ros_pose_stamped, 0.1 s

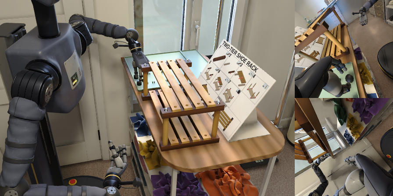R 291 -99 -2, -30 77 56, 24 63 -74, 96, tips 15 -12 123, 21 106 124, 4 106 125, -13 107 122, -28 104 102. L 313 379 45, -1 0 -100, -60 80 0, 35, tips 15 -22 124, 23 -72 125, 6 -71 125, -10 -40 66, -21 -39 59. Base. Camera 524 -968 806, -10 83 -55, 99 12 -1
right_pose: {position: {x: 0.2905, y: -0.0985, z: -0.0021}, orientation: {x: -0.427, y: -0.191, z: -0.045, w: 0.883}}
right_gripper: {position: 0.0960}
right_thumb: {thumb_x: 0.0150, thumb_y: -0.0121, thumb_z: 0.1230}
right_index: {index_x: 0.0211, index_y: 0.1057, index_z: 0.1242}
right_middle: {middle_x: 0.0040, middle_y: 0.1064, middle_z: 0.1253}
right_ring: {ring_x: -0.0125, ring_y: 0.1067, ring_z: 0.1216}
right_little: {little_x: -0.0282, little_y: 0.1044, little_z: 0.1022}
left_pose: {position: {x: 0.3130, y: 0.3790, z: 0.0450}, orientation: {x: 0.314, y: -0.949, z: 0.000, w: 0.004}}
left_gripper: {position: 0.0350}
left_thumb: {thumb_x: 0.0153, thumb_y: -0.0217, thumb_z: 0.1239}
left_index: {index_x: 0.0235, index_y: -0.0721, index_z: 0.1252}
left_middle: {middle_x: 0.0061, middle_y: -0.0714, middle_z: 0.1250}
left_ring: {ring_x: -0.0097, ring_y: -0.0403, ring_z: 0.0660}
left_little: {little_x: -0.0209, little_y: -0.0391, little_z: 0.0592}
base: {forward: 0.0000, left: 0.0000, turn_left: 0.000}

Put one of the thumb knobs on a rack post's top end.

right_pose: {position: {x: 0.2904, y: -0.0986, z: -0.0021}, orientation: {x: -0.427, y: -0.191, z: -0.045, w: 0.883}}
right_thumb: {thumb_x: 0.0149, thumb_y: -0.0120, thumb_z: 0.1231}
right_index: {index_x: 0.0211, index_y: 0.1056, index_z: 0.1243}
right_middle: {middle_x: 0.0039, middle_y: 0.1063, middle_z: 0.1253}
right_ring: {ring_x: -0.0126, ring_y: 0.1067, ring_z: 0.1216}
right_little: {little_x: -0.0282, little_y: 0.1043, little_z: 0.1022}
left_pose: {position: {x: 0.3131, y: 0.3790, z: 0.0309}, orientation: {x: 0.314, y: -0.949, z: 0.000, w: 0.003}}
left_thumb: {thumb_x: 0.0155, thumb_y: -0.0216, thumb_z: 0.1239}
left_index: {index_x: 0.0235, index_y: -0.0724, index_z: 0.1251}
left_middle: {middle_x: 0.0061, middle_y: -0.0718, middle_z: 0.1253}
left_ring: {ring_x: -0.0097, ring_y: -0.0403, ring_z: 0.0665}
left_little: {little_x: -0.0206, little_y: -0.0392, little_z: 0.0590}
